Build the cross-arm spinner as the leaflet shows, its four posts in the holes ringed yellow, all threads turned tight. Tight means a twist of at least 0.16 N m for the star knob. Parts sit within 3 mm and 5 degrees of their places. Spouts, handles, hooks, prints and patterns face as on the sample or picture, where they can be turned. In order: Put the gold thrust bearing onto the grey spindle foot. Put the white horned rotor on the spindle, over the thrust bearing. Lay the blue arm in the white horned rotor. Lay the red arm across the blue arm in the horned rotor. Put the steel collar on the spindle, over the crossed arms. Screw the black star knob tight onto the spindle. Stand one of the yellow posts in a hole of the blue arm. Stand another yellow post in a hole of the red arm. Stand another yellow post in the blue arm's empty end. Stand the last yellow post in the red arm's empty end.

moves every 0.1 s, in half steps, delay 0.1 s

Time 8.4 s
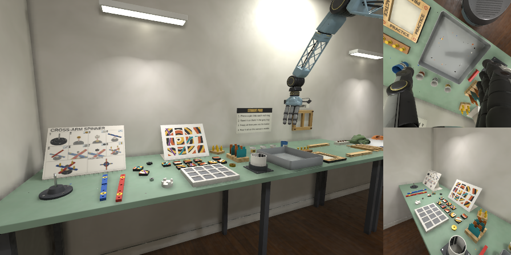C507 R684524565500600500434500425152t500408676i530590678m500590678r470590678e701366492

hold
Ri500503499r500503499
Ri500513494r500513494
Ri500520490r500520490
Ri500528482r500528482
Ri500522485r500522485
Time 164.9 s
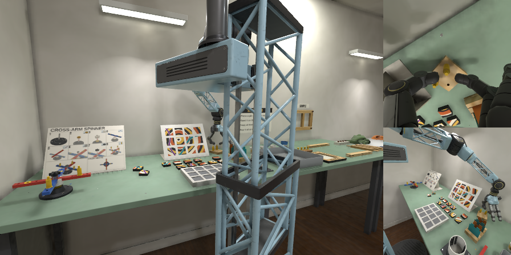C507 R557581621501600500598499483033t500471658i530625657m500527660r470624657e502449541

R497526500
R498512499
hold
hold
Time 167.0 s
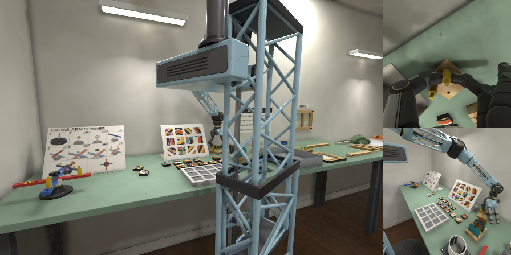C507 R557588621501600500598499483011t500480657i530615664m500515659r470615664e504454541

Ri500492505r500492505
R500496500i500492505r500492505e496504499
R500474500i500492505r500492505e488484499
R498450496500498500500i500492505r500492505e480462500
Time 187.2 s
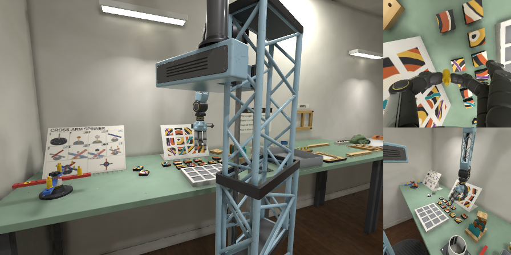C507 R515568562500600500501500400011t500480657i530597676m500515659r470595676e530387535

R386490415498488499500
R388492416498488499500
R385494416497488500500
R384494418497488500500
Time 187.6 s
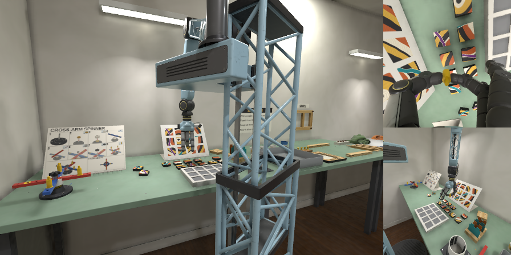C507 R492566544501600500509500400011t500480657i530597676m500515659r470595676e501382529

R384492418498488499500
R386492419498488499500
R385494416498488499500
R387494418498486499500
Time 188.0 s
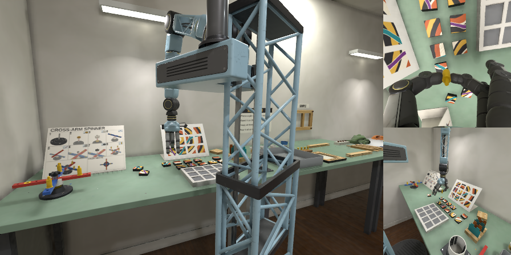C507 R468564527501600499517499402011t500480657i530597676m500515659r470595676e477380517

R386494419500486500500e405496424
R383494420499488502500e412494422
R384494418499488502500e422498424
R384492418500488500500e431500429
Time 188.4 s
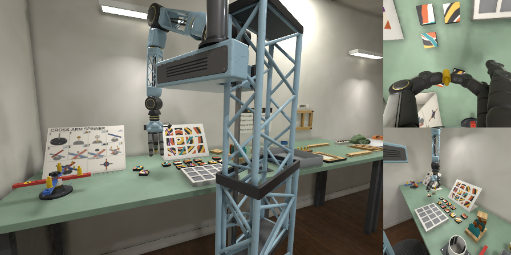C507 R444563511502600499526498403011t500480657i530597676m500515659r470595676e457380502

R384492418500488500500e437502431
R386494419500488500500e443504433
R386494419500486500500e447508434
R386494419500486500500e452510435
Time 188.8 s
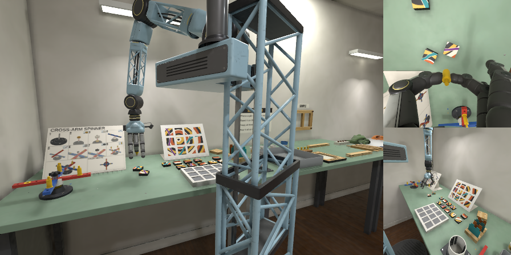C507 R420562494502600499534498406011t500480657i530597676m500515659r470595676e444380487

R386492419499488502500e454516439
R386494419499488502500e457516441
R386492419500488500500e458520443
R386492419500488500500e460526444
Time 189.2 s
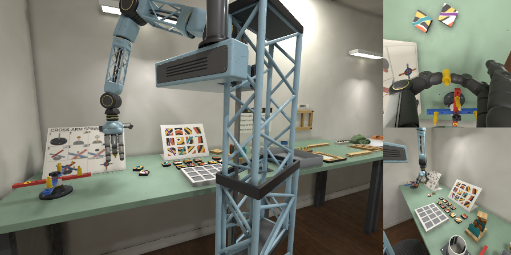C507 R396560477502600499543498410011t500480657i530597676m500515659r470595676e434382474

R386494419500488500500e460530444
R386494419499488502500e462534448
R386494419499488502500
R387494418500488500500
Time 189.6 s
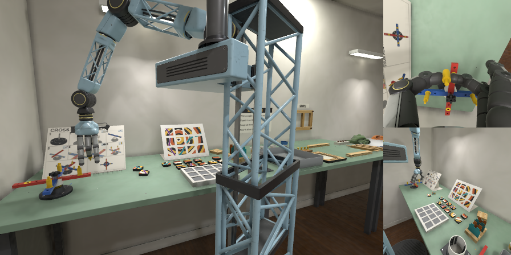C507 R373559460503600499551497414011t500480657i530597676m500515659r470595676e426388463

R387496418500486500500
R388500416499486502500
R390508417500486503500
R394514418500486503500
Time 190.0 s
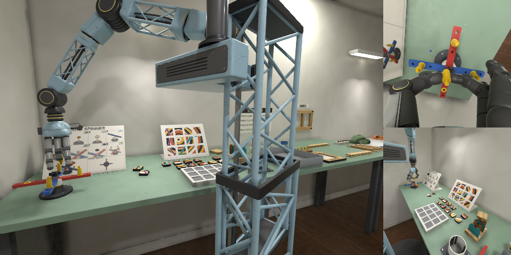C507 R349558443504600498559496419011t500480657i530597676m500515659r470595676e419399453

R411530432502488501500
R435542450500492503500
R464548475500496503500
R485542491
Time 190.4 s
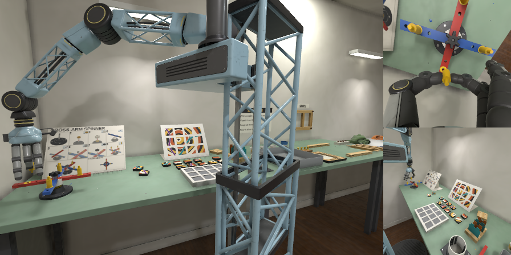C507 R330564429504600499565497424011t500480657i530597676m500515659r470595676e412417443

R497528498
R500512500499498502500
hold
R503498502500500500500
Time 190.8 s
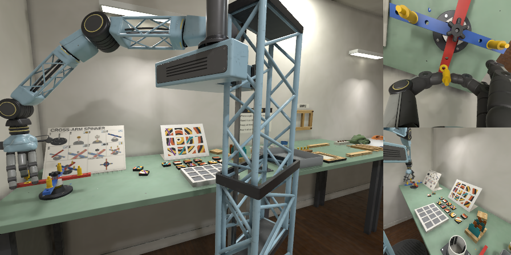C507 R328570427503600499566497425011t500480657i530597676m500515659r470595676e411423441

R502498501
hold
R498502506497500500500
R494506511
